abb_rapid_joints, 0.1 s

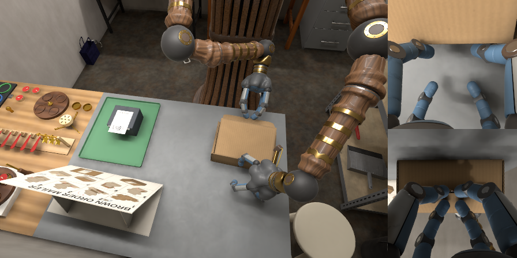R joints 1 70 -128 117 12 -112 89, 518 76 92, 85 -7 -52, 43 67 60, 22, tips 0 -21 180, 20 -2 179, 1 20 179, -19 -1 179. L joints 14 80 -121 42 134 -73 -38, 775 85 50, -32 -34 -88, -61 79 -8, 89, tips 0 54 179, 52 -2 178, 0 -55 179, -54 0 178. Torso joints 412. Base. Camera 1058 -45 862, -49 -12 -86, -18 98 -4
T_ROB_R: MoveAbsJ [0.9,69.8,-127.6,117.0,11.7,-112.3,89.2], vmax, fine, tool0;
T_ROB_R: g_MoveTo 21.6;
T_ROB_R: Set_thumb [0.0,-21.4,179.8];
T_ROB_R: Set_index [20.1,-1.9,179.1];
T_ROB_R: Set_middle [0.7,19.8,178.9];
T_ROB_R: Set_ring [-19.4,-1.0,179.2];
T_ROB_L: MoveAbsJ [13.8,79.6,-120.6,41.9,134.3,-72.6,-37.7], vmax, fine, tool0;
T_ROB_L: g_MoveTo 89.2;
T_ROB_L: Set_thumb [0.0,54.3,178.6];
T_ROB_L: Set_index [51.6,-2.0,178.2];
T_ROB_L: Set_middle [-0.2,-54.5,178.8];
T_ROB_L: Set_ring [-54.3,0.5,178.4];
Set_torso [412.2];
Set_base [0.0,0.0,0.0];

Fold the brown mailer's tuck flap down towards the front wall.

T_ROB_R: MoveAbsJ [2.0,71.4,-126.2,118.0,12.3,-112.1,87.8], vmax, fine, tool0;
T_ROB_R: g_MoveTo 19.1;
T_ROB_R: Set_thumb [0.0,-18.4,177.8];
T_ROB_R: Set_index [19.1,2.1,179.1];
T_ROB_R: Set_middle [-0.2,19.9,179.0];
T_ROB_R: Set_ring [-20.4,0.0,178.2];
T_ROB_L: MoveAbsJ [14.3,79.8,-120.9,43.3,134.0,-71.7,-36.8], vmax, fine, tool0;
T_ROB_L: g_MoveTo 90.6;
T_ROB_L: Set_thumb [0.0,55.4,179.6];
T_ROB_L: Set_index [56.6,2.0,179.2];
T_ROB_L: Set_middle [-0.2,-54.8,178.4];
T_ROB_L: Set_ring [-54.4,0.5,178.4];
Set_base [0.0,-0.1,0.0];
